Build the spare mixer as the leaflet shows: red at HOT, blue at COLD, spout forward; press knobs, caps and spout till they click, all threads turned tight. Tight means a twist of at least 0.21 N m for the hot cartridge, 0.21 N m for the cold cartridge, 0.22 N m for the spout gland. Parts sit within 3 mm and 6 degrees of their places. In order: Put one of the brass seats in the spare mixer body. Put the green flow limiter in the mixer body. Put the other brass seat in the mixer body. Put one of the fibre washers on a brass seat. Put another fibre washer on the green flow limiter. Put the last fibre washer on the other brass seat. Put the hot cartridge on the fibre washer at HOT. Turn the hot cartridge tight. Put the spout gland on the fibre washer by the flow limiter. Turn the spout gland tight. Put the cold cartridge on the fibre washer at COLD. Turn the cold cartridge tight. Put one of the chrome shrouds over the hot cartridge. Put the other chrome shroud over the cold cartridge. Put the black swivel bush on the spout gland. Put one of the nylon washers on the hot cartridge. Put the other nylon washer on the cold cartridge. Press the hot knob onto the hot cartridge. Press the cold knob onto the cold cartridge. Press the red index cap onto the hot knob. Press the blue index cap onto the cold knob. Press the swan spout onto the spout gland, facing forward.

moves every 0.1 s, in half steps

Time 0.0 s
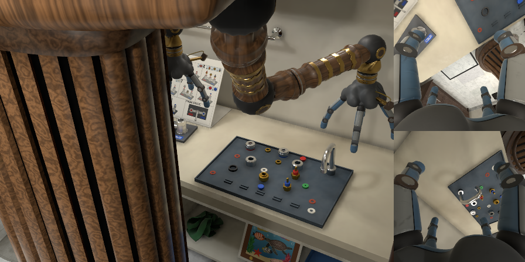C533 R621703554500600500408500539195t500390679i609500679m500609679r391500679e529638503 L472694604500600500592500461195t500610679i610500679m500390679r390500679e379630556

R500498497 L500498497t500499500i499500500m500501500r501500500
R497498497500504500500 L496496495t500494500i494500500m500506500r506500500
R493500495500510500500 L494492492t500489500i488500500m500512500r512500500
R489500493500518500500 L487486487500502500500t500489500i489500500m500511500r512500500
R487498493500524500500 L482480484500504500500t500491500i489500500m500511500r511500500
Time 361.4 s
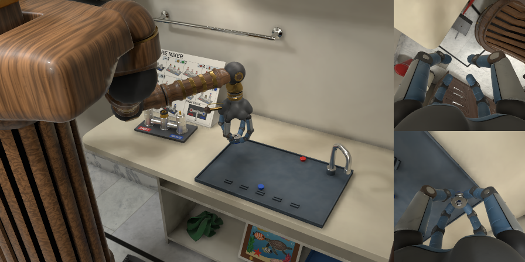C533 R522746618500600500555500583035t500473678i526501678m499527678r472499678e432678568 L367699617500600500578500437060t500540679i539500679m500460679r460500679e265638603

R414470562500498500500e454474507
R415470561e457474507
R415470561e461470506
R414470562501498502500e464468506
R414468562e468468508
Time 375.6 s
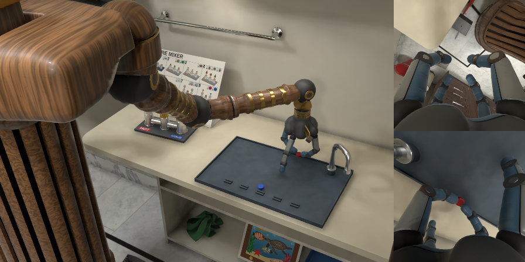C533 R584758600500600500426500567017t500482663i621500674m500518663r379500674e486683562 L368699617500600500578500437060t500540679i539500679m500460679r460500679e265638603

R440468541500512500500e455492524
R433466547498514501500e449488526
R424464552498514501500e446486526
R420464554498514501500e444486523
R419464556498516501500e445484521
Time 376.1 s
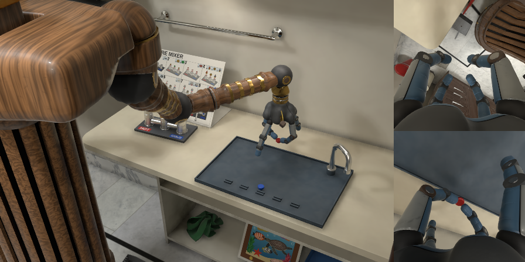C533 R564749613501600500435500576017t500482663i621500674m500518663r379500674e470681568 L367699617500600500578500437060t500540679i539500679m500460679r460500679e265638603

R420466554501516502500e448484519
R420466554501514502500e451480519
R419466553498514501500e451478519
R418466554498516501500e453478518
R418468554501516502500e451478516
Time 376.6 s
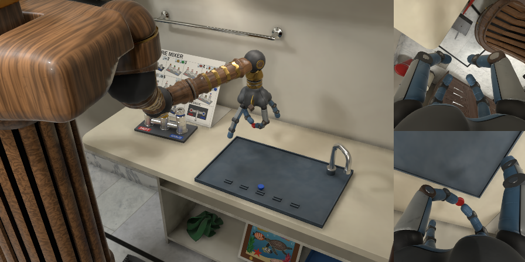C533 R542740629501600500447500585017t500482663i621500674m500518663r379500674e454677572 L367699617500600500578500437060t500540679i539500679m500460679r460500679e265638603

R416470552501514502500e452476513
R414474549498514501500e453476512
R411474549498516501500e455476511
R410478547501516502500e454478509
R410478545501514502500e454476507
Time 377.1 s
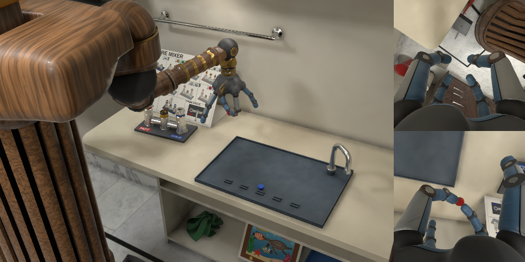C533 R518733644501600500461500592017t500482663i621500674m500518663r379500674e439672574 L367699617500600500578500437060t500540679i539500679m500460679r460500679e265638603

R409480543500514500500e455476505
R409484543500516500500e458478506
R408486542500516503500e460476504
R406488540500514503500e462478500
R405490538501514502500e462478500
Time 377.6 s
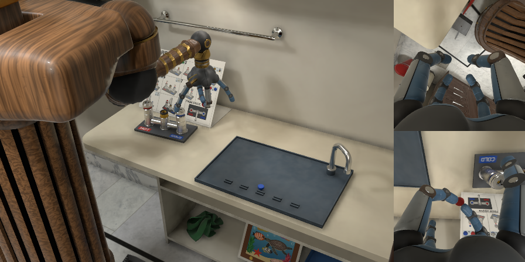C533 R492729656500600500475500597017t500482663i621500674m500518663r379500674e426666575 L367699617500600500578500437060t500540679i539500679m500460679r460500679e265638603

R404492537501514502500e460476499
R401494534500514500500
R401496534500514500500t500504497m498495497
R403498533501516502500
R404498531501516502500e473474501
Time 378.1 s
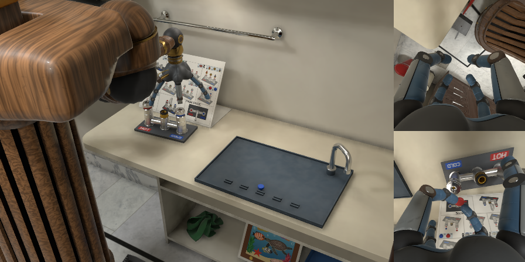C533 R465728666500600500489500599017t500482663i621500674m499519663r379500674e416661574 L367699617500600500578500437060t500540679i539500679m500460679r460500679e265638603

R402498531501514502500e475472505
R402498531501514502500e482472507
R407500529501514502500m500494496
R416500527501514502500
R431502523503512500500
